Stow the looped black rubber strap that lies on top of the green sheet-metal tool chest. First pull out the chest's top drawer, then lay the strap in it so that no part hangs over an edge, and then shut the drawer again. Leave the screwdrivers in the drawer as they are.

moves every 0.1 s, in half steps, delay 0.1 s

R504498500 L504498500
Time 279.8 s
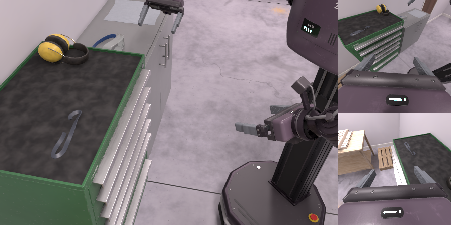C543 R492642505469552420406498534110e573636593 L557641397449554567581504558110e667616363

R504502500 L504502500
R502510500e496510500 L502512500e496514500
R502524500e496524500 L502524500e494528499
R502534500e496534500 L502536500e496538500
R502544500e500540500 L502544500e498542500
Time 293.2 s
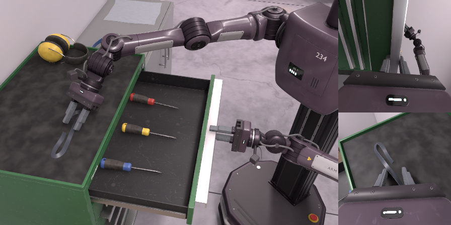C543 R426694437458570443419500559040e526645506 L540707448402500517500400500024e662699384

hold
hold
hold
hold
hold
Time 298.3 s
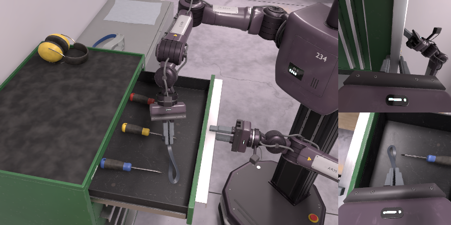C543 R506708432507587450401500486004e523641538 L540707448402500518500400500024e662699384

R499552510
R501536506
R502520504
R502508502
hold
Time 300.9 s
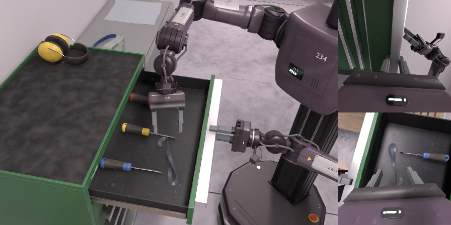C543 R505695438507586450401500487070e524637543 L540707448402500518500400500024e662699384

R499406530
R499410532
R499418530e513456513
R500432524e515450509
R501452516e512464505
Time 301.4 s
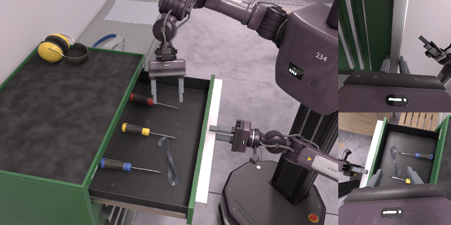C543 R504671446507586450401500487070e527627548 L540707448402500518500400500024e662699384

R501472508e508478503
R502488502e502490496
R502496500
hold
hold
L492498501
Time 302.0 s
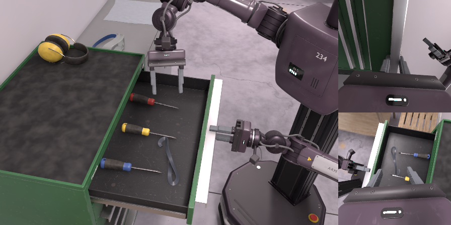C543 R503666448507586450401500487070e529622549 L540707448402500518500400500024e662699384

L476498504
L449498508
L427498512
L412498515
L408498516e421506527
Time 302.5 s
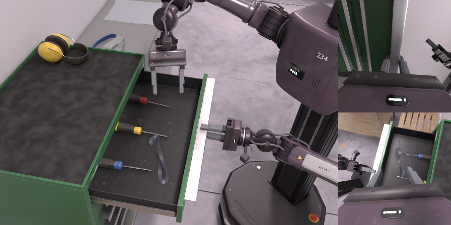C543 R504666448507587450401500486070e529622549 L532707450402500518500400500024e654701387

L410498514
L412498515
L412498515
L410498514
L410498514
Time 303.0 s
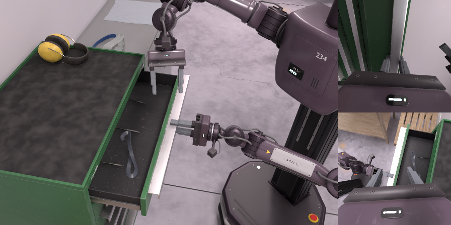C543 R503666448507586450401500487070e529622549 L504706455402499518501400500024e633702397

L412498515
L412498515
L414498515
L427498512
L443498509
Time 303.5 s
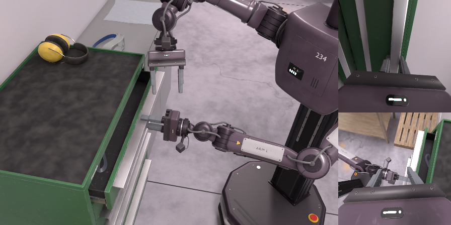C543 R503666448507586450401500487070e529622549 L478706459402499518501400500024e614698412

L461498507
L472498504
L480498502
L486498501
L496498500
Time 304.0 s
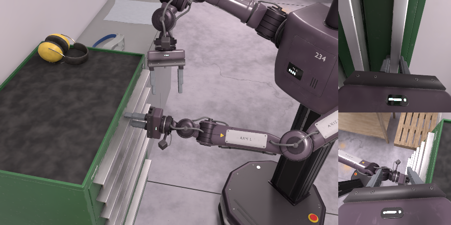C543 R503666448507586450401500487070e529622549 L466706462402499518501400500024e604692422

hold
hold
R500500500 L496498500500500500516
hold
hold
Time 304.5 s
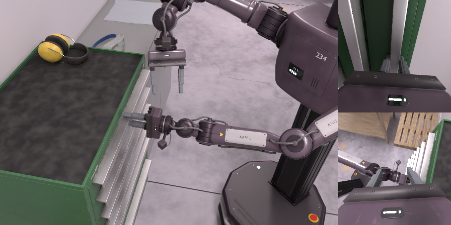C543 R504666448507586450401500486070e529622549 L466706462402499518501400500024e604691423

hold
hold
L500498502
L508496501500500500526
L518496500
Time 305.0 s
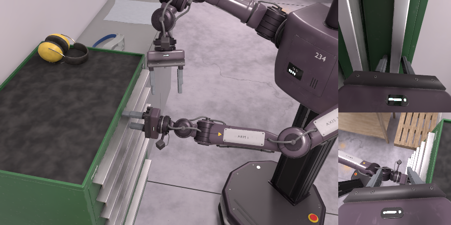C543 R503666448507586450401500487070e529622549 L464707462402500518500400500040e603691424

R504498500 L526498496
L545498492
L565498488
R504498498 L582498485
L590498484e559522439
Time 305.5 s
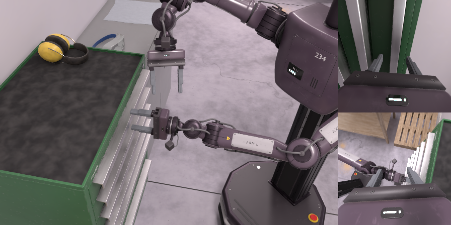C543 R503666448507586450401500487070e529622549 L474707460402500518500400500066e611696415

L583498487
L569496488
L549498492
L531498495
L514498499500500500500
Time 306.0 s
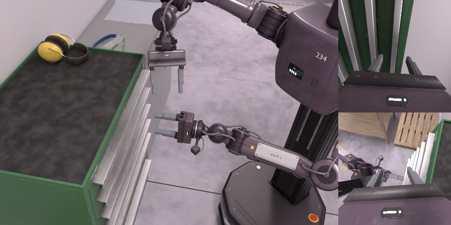C543 R503666448507586450401500486070e529622549 L493706457402500518500400500066e625701402

hold
L502498500
hold
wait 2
L504496498
L506496499
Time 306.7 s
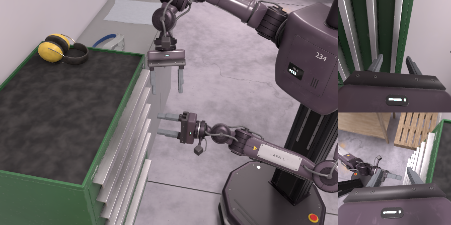C543 R503666448507586450401500486070e529622549 L495706456402500518500400500066e627701401

hold
hold
hold
hold
hold
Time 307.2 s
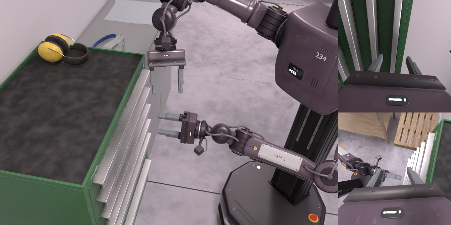C543 R503666448507586450401500486070e529622549 L496706456402500518500400500066e627701401

hold
hold
hold
hold
hold
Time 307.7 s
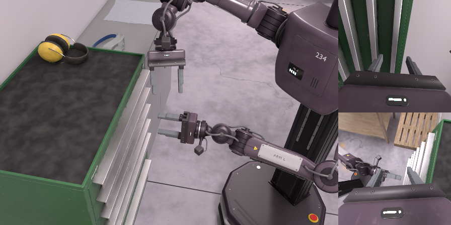C543 R503666448507586450401500487070e529622549 L496706456402500518500400500066e627701401

done
